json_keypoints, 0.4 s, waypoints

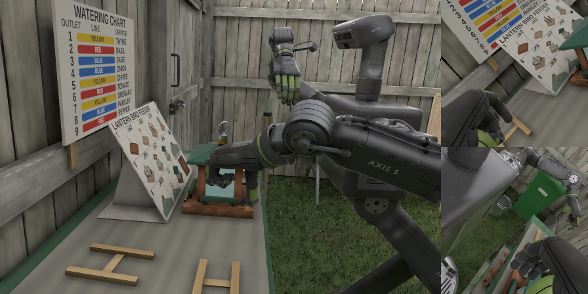R 211 -127 1142, -1 1 -100, -7 100 2, 60, tips 15 9 125, 21 84 125, 4 84 125, -12 84 122, -27 87 109. L 404 374 1021, 18 -25 -95, -80 53 -29, 39, tips 15 -9 115, 15 -84 116, 6 -43 74, -10 -40 66, -21 -39 60. Base. Camera 415 971 1271, 1 -97 -26, -100 -2 4
{"right": {"points": [212.3, -128.8, 1261.5, 214.0, -166.8, 1140.9, 208.6, -87.3, 1142.1], "thumb": [15.2, 9.2, 124.6], "index": [20.9, 83.8, 125.4], "middle": [3.6, 84.1, 125.1], "ring": [-12.3, 84.3, 121.7], "little": [-27.5, 87.1, 108.7]}, "left": {"points": [382.8, 404.4, 1135.7, 380.3, 390.2, 1013.0, 427.6, 358.7, 1030.0], "thumb": [15.2, -9.3, 115.3], "index": [14.9, -83.9, 116.3], "middle": [6.3, -43.4, 74.3], "ring": [-9.8, -40.1, 66.2], "little": [-21.4, -39.1, 59.7]}, "base": [0.0, 0.0, 0.000]}

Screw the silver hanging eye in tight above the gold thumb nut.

{"done": true}
